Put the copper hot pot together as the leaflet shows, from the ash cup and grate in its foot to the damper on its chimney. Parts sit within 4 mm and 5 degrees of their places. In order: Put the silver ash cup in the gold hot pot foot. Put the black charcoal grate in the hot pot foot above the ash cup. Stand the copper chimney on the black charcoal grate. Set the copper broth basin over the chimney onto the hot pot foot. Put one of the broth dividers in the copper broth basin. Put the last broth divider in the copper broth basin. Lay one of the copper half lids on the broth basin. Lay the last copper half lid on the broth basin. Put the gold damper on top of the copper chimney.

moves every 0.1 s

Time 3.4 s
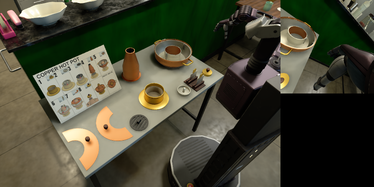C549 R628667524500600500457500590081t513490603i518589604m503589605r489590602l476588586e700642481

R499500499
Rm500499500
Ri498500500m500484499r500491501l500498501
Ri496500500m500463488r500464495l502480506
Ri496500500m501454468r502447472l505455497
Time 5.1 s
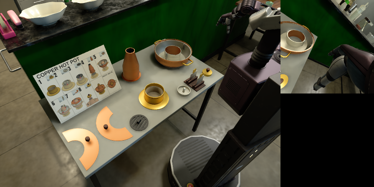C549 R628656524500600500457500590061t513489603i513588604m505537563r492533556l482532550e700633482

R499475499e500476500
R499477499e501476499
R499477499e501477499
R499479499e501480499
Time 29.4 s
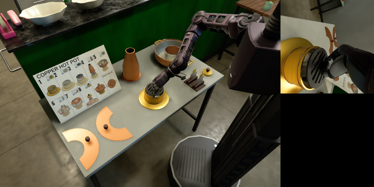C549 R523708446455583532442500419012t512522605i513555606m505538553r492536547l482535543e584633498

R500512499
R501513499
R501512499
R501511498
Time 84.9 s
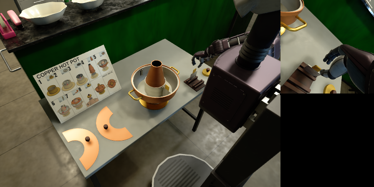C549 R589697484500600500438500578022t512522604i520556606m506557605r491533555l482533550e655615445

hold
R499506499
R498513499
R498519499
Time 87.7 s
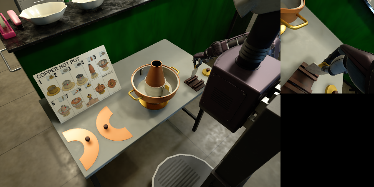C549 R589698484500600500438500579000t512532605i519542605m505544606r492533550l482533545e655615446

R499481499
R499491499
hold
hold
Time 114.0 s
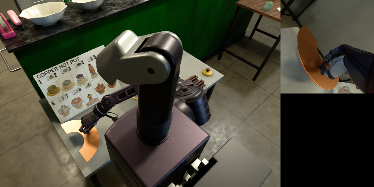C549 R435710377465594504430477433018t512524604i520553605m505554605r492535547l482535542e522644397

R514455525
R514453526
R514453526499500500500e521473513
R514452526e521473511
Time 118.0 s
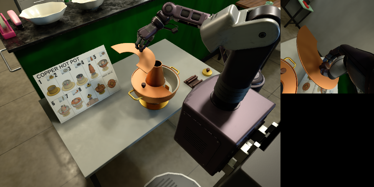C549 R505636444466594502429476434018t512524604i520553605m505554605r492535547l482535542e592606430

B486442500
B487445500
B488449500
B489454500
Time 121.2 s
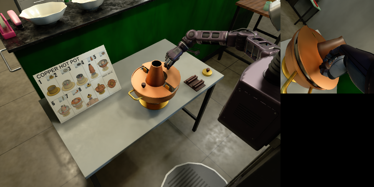C549 R541682462466594502430476433018t513524604i520553605m505554605r491536547l482535542e624628445

R498504495502501501500
R497506494e500501500
R496506495t501516495i498491497m501493497e497501500
R496506496e497503499
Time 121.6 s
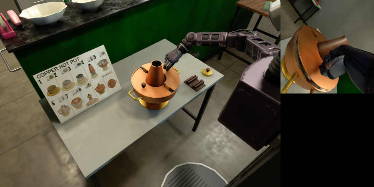C549 R540684461466594504429477433018t513524604i520553605m505554605r491536547l482535542e624629445

R498508497e498505498
R500508499e497504499
R501507499
hold
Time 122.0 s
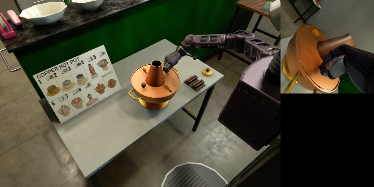C549 R540688461466594504429477433018t513524604i519553605m506554605r491536547l482535542e623630444

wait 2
R499500498t501508498i500496499m500496499
Rt500499500i500499500m500499500
Rt500498500i500502500m500502500
R500500499t500496500i499504500m500504500
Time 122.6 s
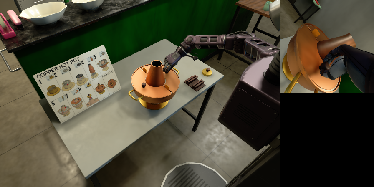C549 R540688460466594504429477433021t512521604i520554605m506555605r491536547l482535542e623631444

Rt500495500i500508500m500506500r500500501l500500501
Rr500500503l501498504
Rt500498500r500498505l500499503
Rm499501500r500499503l501499505
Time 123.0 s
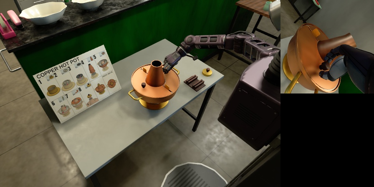C549 R540688461466594504429477433032t512517604i520561605m506561605r491535550l482534545e623631444

Rr501498503l500499503
Rr501499503l501499503
hold
Rr500500502
Rl500500501
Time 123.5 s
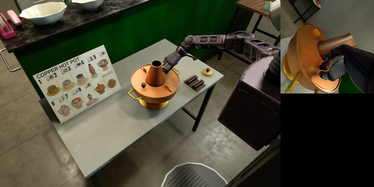C549 R540688461466594504429477433032t512517604i520562605m505561605r492534555l482533550e623631444

hold
hold
R500499499
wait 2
R501489500
R503479501
R507471503501502500500
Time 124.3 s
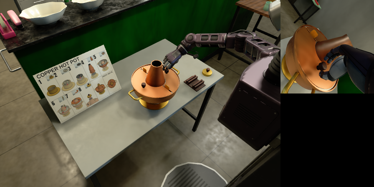C549 R540684461466594504429477433032t512517604i520562605m505561605r492534555l482533550e624629444

R512470506501504500500t500498500i500502500m500503500
R523484511502508500500
R533502516504512500500
R540515519505516499500e538496492
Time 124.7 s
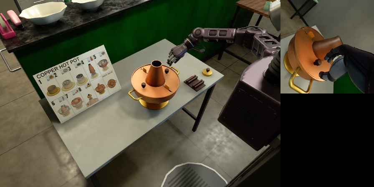C549 R549678466466594511422479441036t512515604i520563605m505564605r492534555l482533550e635625444

R543519521505518499500e536496491
R544522521505519498500e533497490
R544522521505518498500
R543522522505518497500
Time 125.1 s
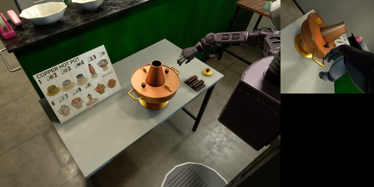C549 R567687476473593525409484461037t512515604i520564605m505564605r492534555l482533550e648623440

R544522522505519497500
R544522522505519497500
R543521522505519497500
R543522522505519496500
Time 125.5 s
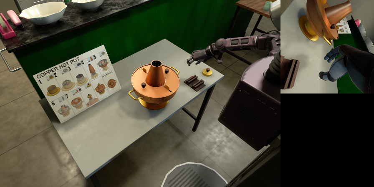C549 R585696485485592537402490486037t512515604i520564605m505564605r492534555l482533550e656624436

R543522522505519496500
R544522523505519496500
R542522523504519496500
R542522522503519495500
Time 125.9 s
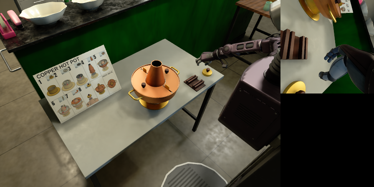C549 R604705495501590544401495512037t512515604i520564605m505564605r492534555l482533550e659626433

R539520521503518495500
R532516517503514496500
R523512512502510497500
R512506506501506498500
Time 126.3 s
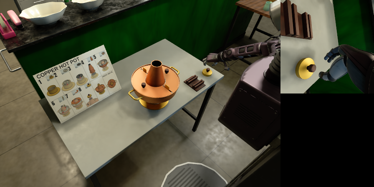C549 R618712503515588545405499532037t512515604i520564605m505564605r492534555l482533550e658629433

hold
hold
hold
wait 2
R497499498
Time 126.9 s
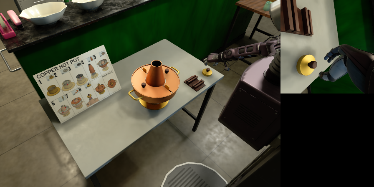C549 R619713503516588545406500534037t512515604i520564605m505564605r492534555l482533550e658629433

hold
hold
hold
R499504499
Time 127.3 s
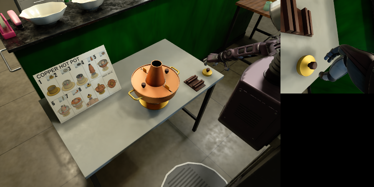C549 R619713503516588545406500534037t512515604i520564605m505564605r492534555l482533550e657629434

R499510499
R500517499
R500518499
R500518498t501505500i500498500m500498500
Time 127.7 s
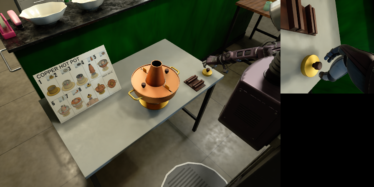C549 R619719503516588545406500534037t512515604i520564605m505564605r492534555l482533550e656636432

R500514498t500502501m500497500
R500508499t500504500i500498500
R499502499t500499500i501500500m501500500
Rt500499500i501500500m500499500
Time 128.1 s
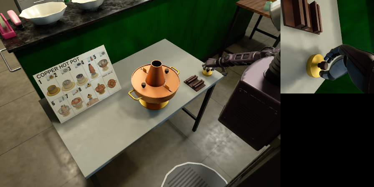C549 R619723503516588545406500534031t513518604i520562605m505562605r492534555l482533550e654641430

Rt500504500i500495500m500495500
hold
Ri500495500m500495500
Rt500504500i500495500m500495500
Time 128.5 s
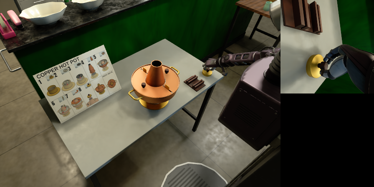C549 R619723503516588545406500534023t513522604i520557605m505557605r492534555l482533550e654641430

Rt500504500i500495500m500495500
Rt500501500i500495500m500495500
Rt500503499i500498499m500499499
Rt501508498i499497499m500498498r500500499l500500499
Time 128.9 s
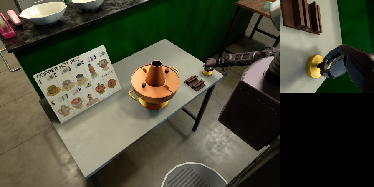C549 R619723503516588545406500534019t512522605i520553606m505553606r492534555l482533550e654641430

Rt501514496i499496498m500496497r500500497l500500498
Rl501500498
Ri499494498m500494498r500500498l501500498
Rt501511497r500500498l501500498
Rr500500498l500500498
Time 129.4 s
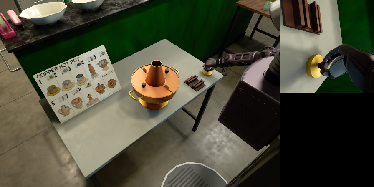C549 R619723503516588545406500534017t513524604i520554605m506554605r492534551l483533546e654641430

hold
Rr500500498l500500498
hold
R499494499
R499484499r499501498l500501499
R500477499
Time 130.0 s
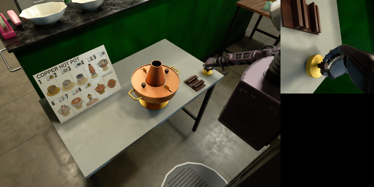C549 R619721503516588545406500534017t513524604i520554605m506554605r492534549l482533544e655638431

R499474499
R499479498
Rr500501499l500501499
R499496498
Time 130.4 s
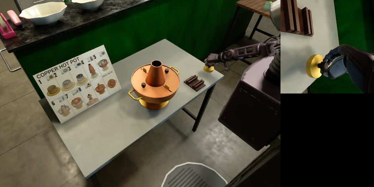C549 R619713503516588546406500534017t513524604i520554605m506554605r491534548l482534544e658629433

hold
hold
R495490496500497500500
R490479494500493500500
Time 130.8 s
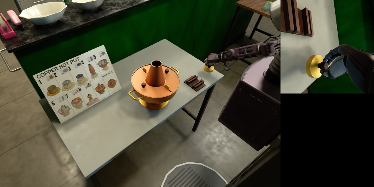C549 R619712503516588545405500533017t513524604i520554605m506554605r492535547l482535543e658628433

R485464490500489500500
R481454487500486500500
R479448485500484500500e515471497
R478447485500484500500
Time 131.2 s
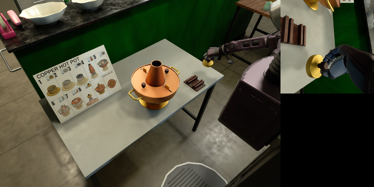C549 R612696499507588548401500515017t513524604i520554605m506554605r492535547l482535543e664618432

R477447484500483500500
R477447485500483500500
R477447485499483500500
R477448485499483500500
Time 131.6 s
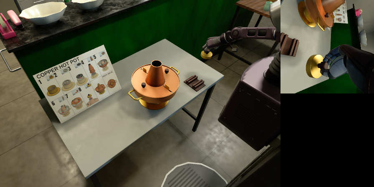C549 R603675494496588548400500492017t513524604i520554605m506554605r492535547l482535543e668611430

R476449485500483501500
R473451484500482501500
R468455481500481500500
R463461478500481500500
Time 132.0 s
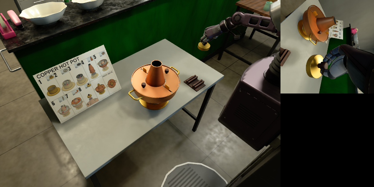C549 R592655487484587546405500468017t513524604i520554605m506554605r492535547l482535543e667609431

R458469475500481500500
R455478473499481500500
R453487472499482500500
R451493471500482500500e471499517
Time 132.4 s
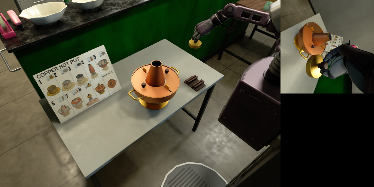C549 R574646477473588540417500444017t513524604i520554605m506554605r492535547l482535543e658609437

R452498471500483500500e469499516
R452500470500483500500e466502515
R451502470500484500500e461503515
R451503470500484501500e460503513
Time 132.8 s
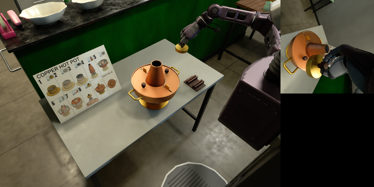C549 R554646465465588532433500426017t513524604i520554605m506554605r492535547l482535543e644609444

R451503470500483501500
R451503470500483500500
R453504471500484500500
R455505472500485500500
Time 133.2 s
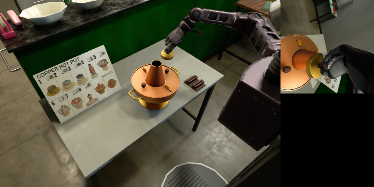C549 R534648453458588523452500412017t513524604i520554605m506554605r492535547l482535543e624611448

R463504477500488501500e462504500
R473503483500491501500e472499499
R487501490e487500499
hold
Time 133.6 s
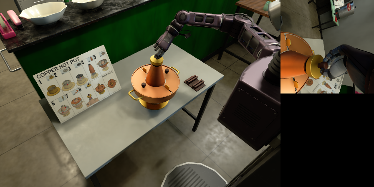C549 R522649446455588517464500407017t513524604i520554605m506554605r492535547l482535543e612612448

hold
hold
hold
hold
hold
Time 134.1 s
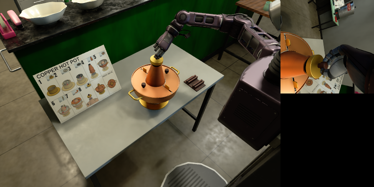C549 R522649446455588517464500407017t513524604i520554605m506554605r492535547l482535543e612612448

R501499499
hold
hold
Rt502512497m499494498r500501500
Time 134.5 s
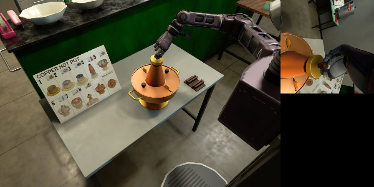C549 R522649446455588517464500407017t513524604i520554605m506554605r492535547l482535543e612612448

hold
hold
R500504498
R500509498
